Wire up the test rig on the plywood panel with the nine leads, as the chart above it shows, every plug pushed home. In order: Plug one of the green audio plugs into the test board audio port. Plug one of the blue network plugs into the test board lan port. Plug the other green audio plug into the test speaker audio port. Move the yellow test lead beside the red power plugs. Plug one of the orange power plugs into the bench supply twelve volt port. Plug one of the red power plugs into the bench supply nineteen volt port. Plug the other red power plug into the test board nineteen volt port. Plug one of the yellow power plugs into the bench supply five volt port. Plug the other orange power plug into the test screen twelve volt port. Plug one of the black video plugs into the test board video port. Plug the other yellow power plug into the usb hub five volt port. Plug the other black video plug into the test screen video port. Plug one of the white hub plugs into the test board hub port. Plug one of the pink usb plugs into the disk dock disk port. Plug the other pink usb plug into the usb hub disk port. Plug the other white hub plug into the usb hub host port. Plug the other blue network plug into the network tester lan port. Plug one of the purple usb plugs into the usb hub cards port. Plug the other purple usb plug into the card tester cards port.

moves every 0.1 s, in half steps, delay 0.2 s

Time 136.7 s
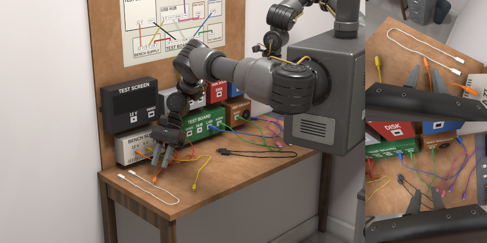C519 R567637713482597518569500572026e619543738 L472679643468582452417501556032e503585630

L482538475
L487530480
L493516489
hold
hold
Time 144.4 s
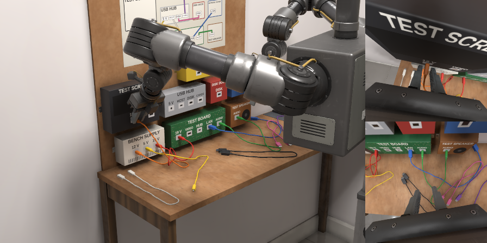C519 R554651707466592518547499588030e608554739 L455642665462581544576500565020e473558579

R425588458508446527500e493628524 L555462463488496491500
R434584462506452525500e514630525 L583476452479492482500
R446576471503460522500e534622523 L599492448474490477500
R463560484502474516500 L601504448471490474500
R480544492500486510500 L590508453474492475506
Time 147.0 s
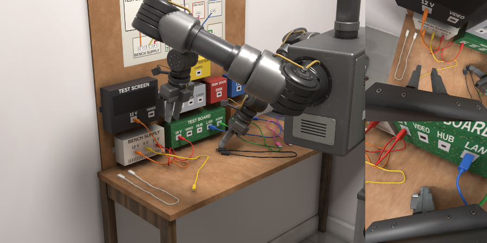C519 R528684702443582505509500600000e606597742 L485637648481597518570500572026e479545583

R529464493
R544462486e519466512
R544470486
R535478490
hold
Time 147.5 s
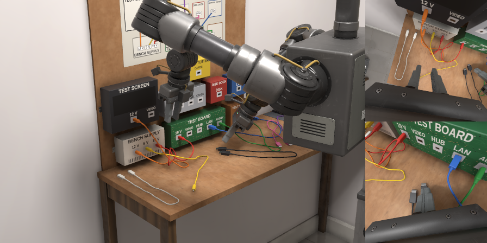C519 R535677702443582505509500600020e610592745 L485637648482597518570500572026e479545583

R505498497
hold
hold
R502500500
R496504501500502500503
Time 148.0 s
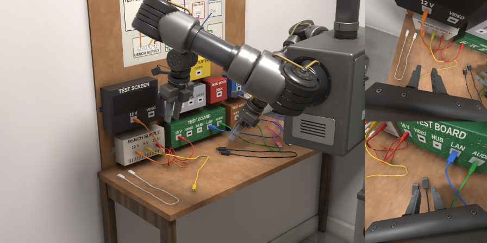C519 R537676701443582505509500600027e611591745 L485637648482597518570500572026e479545583

R486514501500504500500
R473528500500506500500
R465538500500506500500
R466540502500506500500
R474534502
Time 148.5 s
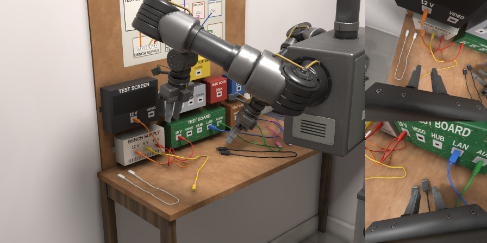C519 R533680701443582507512500599030e607595743 L485637648482597518570500572026e479545583

R486522503
R494508501
hold
hold
R500500500500500500489
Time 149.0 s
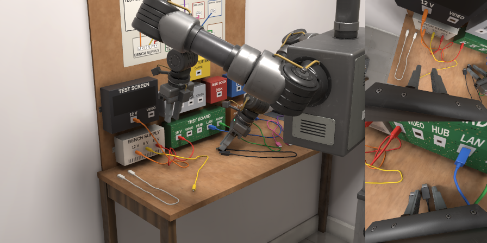C519 R529685702443582507514500599030e605598742 L485637648482597518570500572026e479545583

R500500500
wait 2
R502504500500500500497
R502514500
R502520500500500500490
R502522500500500498490
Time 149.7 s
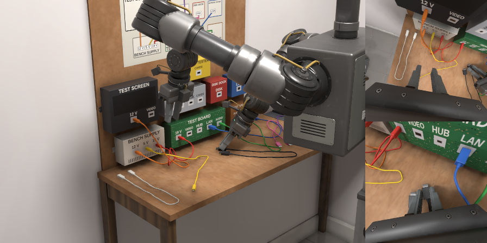C519 R529685702443582508514500599019e605599742 L485637648482597518570500572026e479545583

hold
hold
hold
hold
R500524500
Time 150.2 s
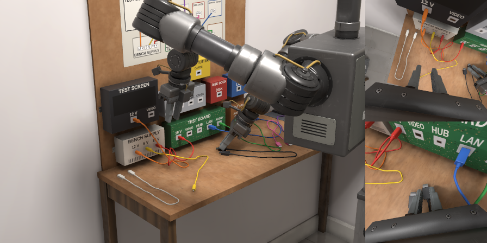C519 R529685702442581508514500599018e605599742 L485637647481597518570500572026e479545583

hold
hold
R498502502500500500500
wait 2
R498502500
hold
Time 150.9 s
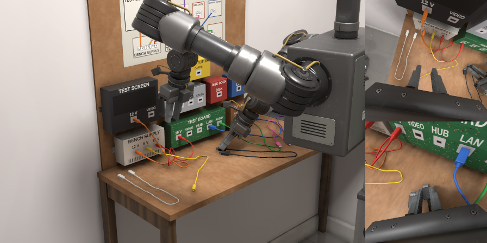C519 R529685702442581508514500599018e605599742 L485637648482597518570500572026e479545583

R498502500500500500510
R500500498500500500505
L500502500
R499500496500500500491
R500498498
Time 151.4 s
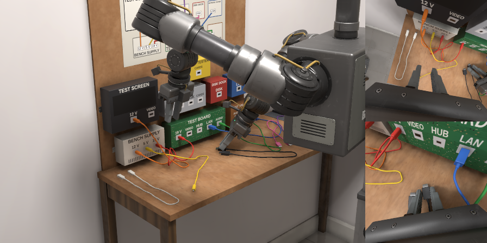C519 R529685702442581508514500599024e605599742 L485637648482597518570500572026e479545583

R500498500500500500497
hold
R500500500500500500490
R500504500500500500490
R500512500
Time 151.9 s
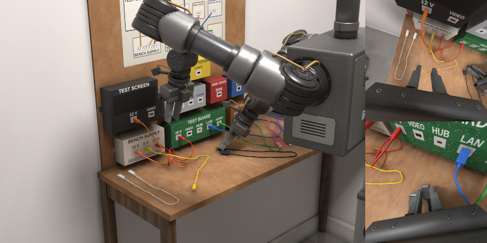C519 R529685702442581508514500599019e605599742 L485637648482597518570500572026e479545583

R500518500
R500520500
R498502500
R498502500500500498500
hold
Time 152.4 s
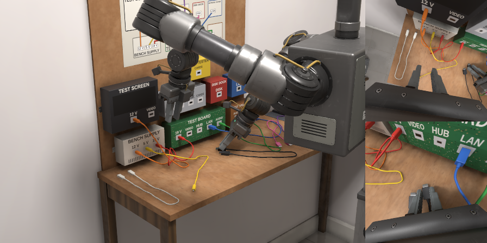C519 R529685702441580508514500599018e606600742 L485637648481597518570500572026e479545583

R500502500
hold
hold
hold
R500500500
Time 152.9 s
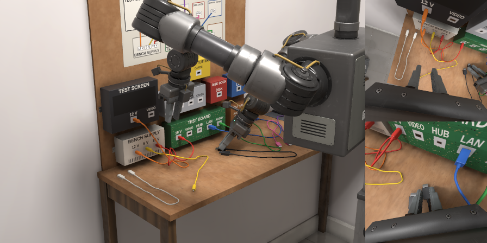C519 R528685702441581508514500599018e605600742 L485637648481597518570500572026e479545583

R500486500
R502466500
R499440494500508500500
R497426488500520500500
R493434477500538498500e404428458
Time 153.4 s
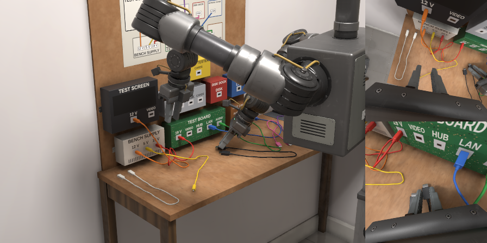C519 R529681702442581508514500599018e604596742 L485637648482597518570500572026e479545583

R489454470500552498500e368430424
R484480465500560498500e350442393
R482496465500564500500e349448371
R487508470502560500500e368452364
R490510474502552500500e394456370
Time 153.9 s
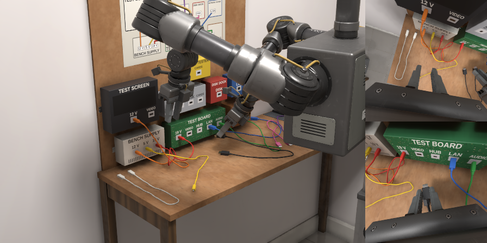C519 R526670696449582527549502587018e577581724 L485637648482597518570500572026e479545583

R494514481502538500500e430472401
R495520487500526500500e455490430
R499516494500514500500
hold
hold
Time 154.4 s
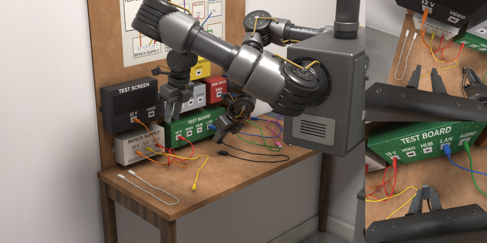C519 R524673690461581543575501566018e560575703 L485637648482597518570500572026e479545583

hold
hold
hold
R485508514500500500508
R469518528
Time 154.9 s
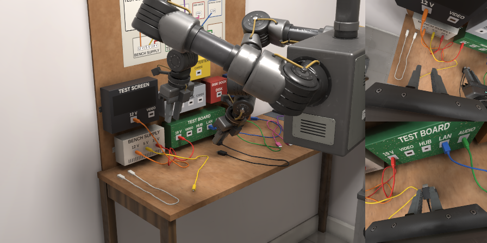C519 R524674690461581544576501565018e560575703 L485637648482597518570500572026e479545583

R452532542500500498500
R449540547500500498508
R461544536
R479542517
R495536503e505542511
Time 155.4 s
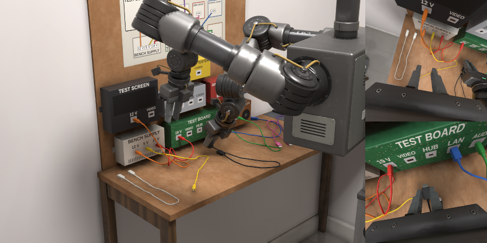C519 R514681699463582544576500565019e562582707 L485637648482597518570500572026e479545583

R500528498e507540511
R502520500e507530511
R502520500498498498508
R502518500497498497508
hold
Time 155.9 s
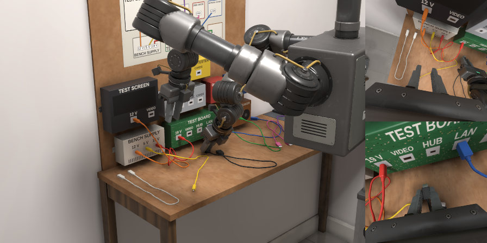C519 R513686699461581544576501565020e563589708 L485637647481597518570500572026e479545583

hold
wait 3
R500512500498502500490
R500508500
R500496500
R500478500498500498500
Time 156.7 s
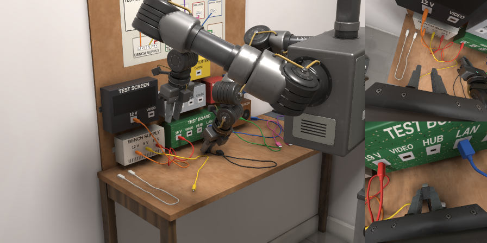C519 R514686699462581544576500565019e563589708 L485637648481597518570500572026e479545583

R494448499
R485424497
R470428503502500502500
R457448510
R459478520
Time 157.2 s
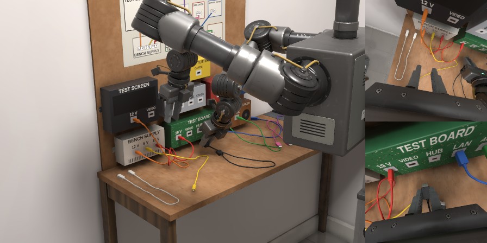C519 R511675699462581544576501565019e564580709 L485637648481597518570500572026e479545583

R470498521
R487506515
hold
hold
R500500500
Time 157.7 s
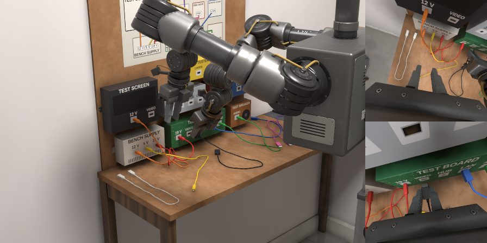C519 R504673703462581544576500565019e564580709 L485637648482597518570500572026e479545583

hold
R498502502
R495502505
R494500508
R492500508
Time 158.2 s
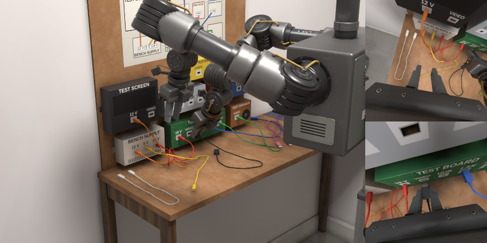C519 R504673703462581544576500565019e564580709 L485637648482597518570500572026e479545583

R492500508e500494498
R492500510
R492500510
R492500510
R491500512
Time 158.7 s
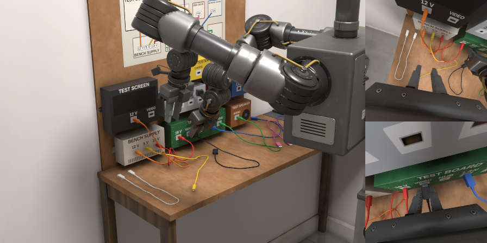C519 R502673705462581544576500565019e564579709 L485637648482597518570500572026e479545583

R487500515
R486500518
R482500521
R481500523
R479500525
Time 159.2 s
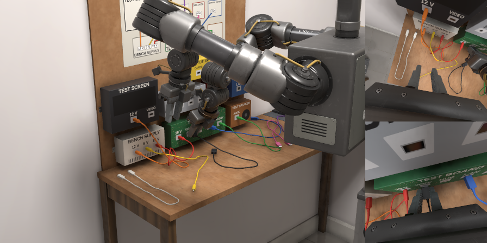C519 R502673706463582543576500565019e564579709 L485637647481597518570500572026e479545583

R476500528
R478500528
R497502505502500502500
hold
hold
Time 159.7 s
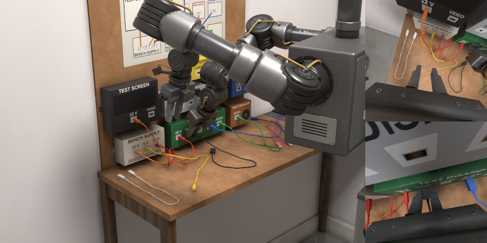C519 R501673707464583543576500565019e564580709 L486636647481596518570500572026e479545583

R495502505500500502500
R495502505
hold
R498502500500500500500
hold
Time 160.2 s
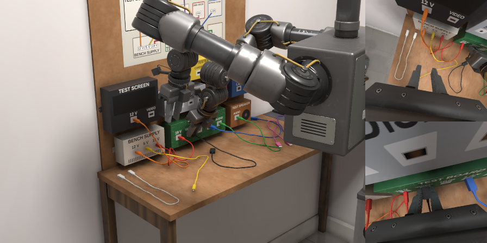C519 R501673707463582543576500565019e564580709 L485637648481597518570500572026e479545583

hold
hold
R500500500
hold
hold
hold
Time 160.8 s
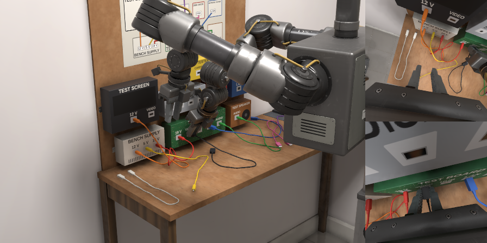C519 R501673707463582543576500565019e564580709 L485637648482597518570500572026e479545583

R500500500500500500510 L503504497500490502495
R502496500 L507508494503476503500
R505480495503500503500 L512516491503460505500
R516460490 L515520486506446507500
R549444489498498498500 L519524483504438509500
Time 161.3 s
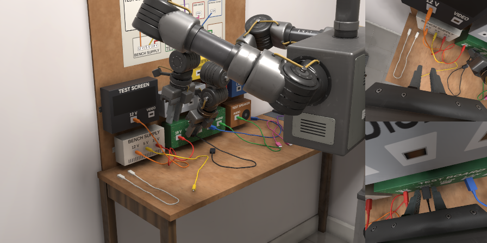C519 R502671706462581544576500565029e564579710 L486639647476596516555500583021e480545585

R582434498492498492500 L520524481504432509500
R611434509487496489500 L521526483502430510500e543492572
R628438520484496485497 L521526485501428512500e553486578
R634442522482494486500 L521524485501430512500e562484580
R634442522484494483500 L521524483498430511500e556496573
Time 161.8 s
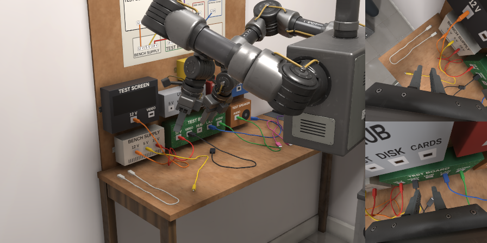C519 R524656707467587536574500567026e576565721 L491646642463593500501500600021e488545601

R634440522484494483500e617420555 L518526479498428511500e548510567
R632442521484496483500e623418544 L518526479496428511500e545516561
R625446518484496483500e626434539 L520526481496430509500e544518556
R615452517486496485500 L520526481494432510500
R589462514489496486500 L521530483492430508500
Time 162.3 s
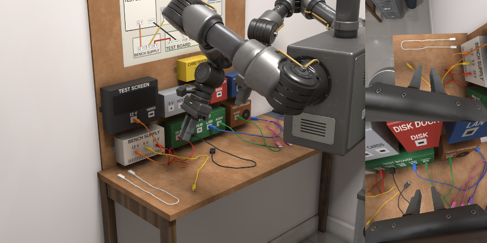C519 R553643712475594524571501570026e604548735 L495651638461589477449500586021e500547617

R560474509492496492500 L521536483492430508500e514546536
R528486504 L518548481491430506500e516548535
R511494502497500497500 L518558479491430506500e507560529
L519570483491436504500
L517578486492444502500
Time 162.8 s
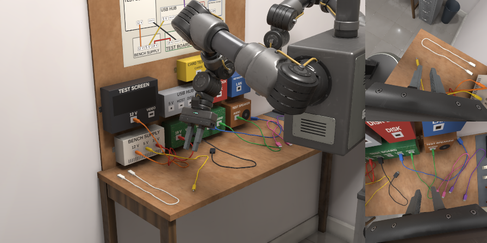C519 R566637714480596518569501572026e620544739 L500661634477585452409500543021e504558625

L512574489494462501500
L505556493496480501500
L503530497
L502510500
L500500500502500500500
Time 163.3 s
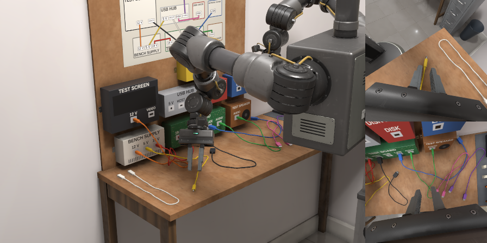C519 R566637714481597518570500572026e620545739 L503676632492582443401500515021e502575628

hold
hold
L498510492
L498522482500498500500
L498536472
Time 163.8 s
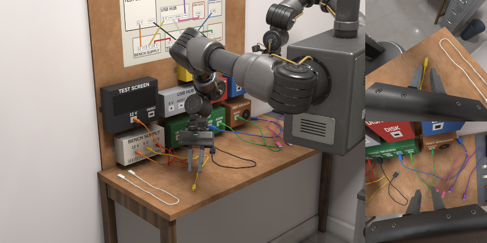C519 R566637714481597518570500572026e620545739 L502677631492582443401500514021e501575628

L495540468500498500500
L495538470500498500500
L495528479
L500514490
hold
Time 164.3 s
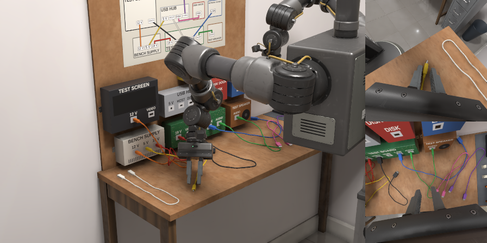C519 R566637714481597518570500572026e620545739 L501686624493582443401500513021e497582625

hold
L500500500500500500489
hold
hold
hold
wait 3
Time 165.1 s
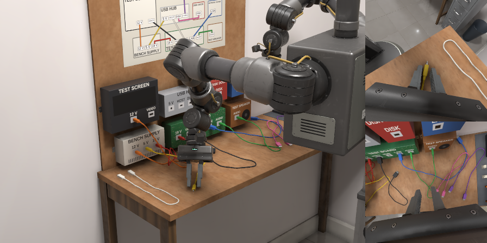C519 R566637714481597518570500572026e620545739 L501686624493582443401500513016e497582624

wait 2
L500506500
L500512500
L500516500
hold
L500512498
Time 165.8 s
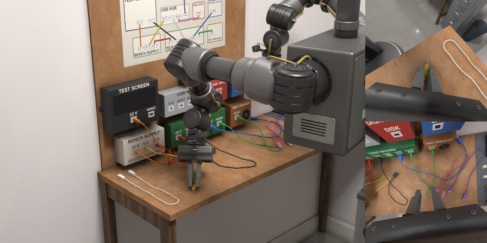C519 R567637714481597518570501572026e620545739 L502687624493582443401500513011e497583625

hold
hold
L500512498502500500495
L500512498502500500495
L500512498502500500495
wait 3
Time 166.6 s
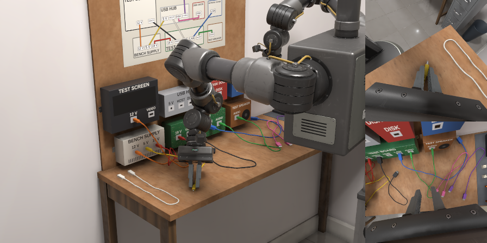C519 R567637714481597518570501572026e620545739 L502687624493582443401500513010e497583625

L498500498e500492500
L498480498e497476497
L498446502500504500500e499448496
L500408508500512500500e505422495
L499382521500524500500e521402501
L495370532498536500500e541388507
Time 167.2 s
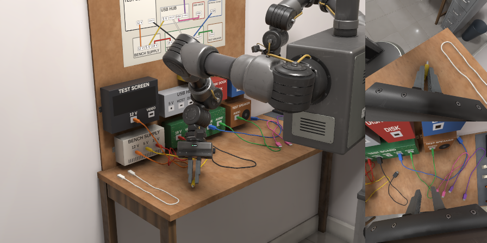C519 R566637714481597518570500572026e620545739 L501675626490582444402500518010e497574624

L494388545498550500500
L492420553498560500500
L490448562498566500500
L490462562498568500500
L490470562500570500500
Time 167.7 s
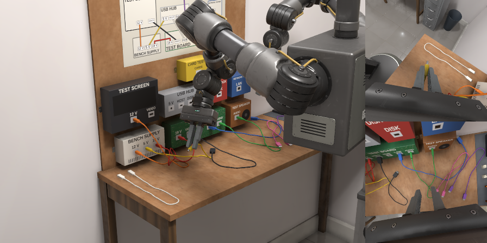C519 R566637714481597518570500572026e620545739 L500654636468582452417500555010e510553628

L490476562502570500500e543462509
L490480562500570500500e534468505
L490482564500570502500e510482498
L492486563500570500500e494488491
L490486564502568500500e489486486
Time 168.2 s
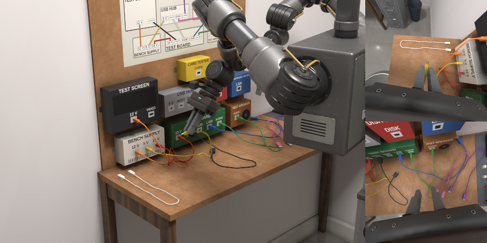C519 R566637714481597518570500572026e620545739 L497648652447582478462500592010e519545630

L490486564502568500500e475490479
L492484561502570502500e463496474
L494486561500570500500e447504467
L492486561500570500500e446502463
L490486564500568500500
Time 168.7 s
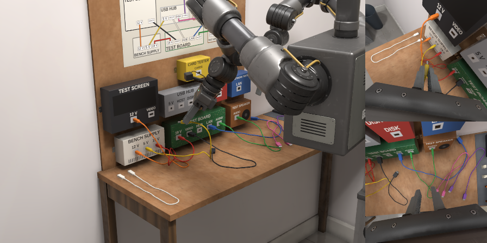C519 R566637714481597518570501572026e620545739 L495644669444582514525500597010e512544625

L492486563502570500500
L490488564502566500500
L485492561502560500500
L480500556502544500500
L476508547500524500500
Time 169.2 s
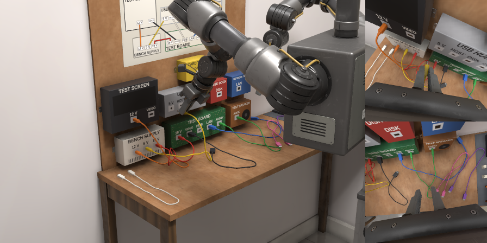C519 R566637714481597518570501572026e620545739 L492641684459581542571500570010e499544615

L480512529500508500500
L489506515
hold
hold
hold
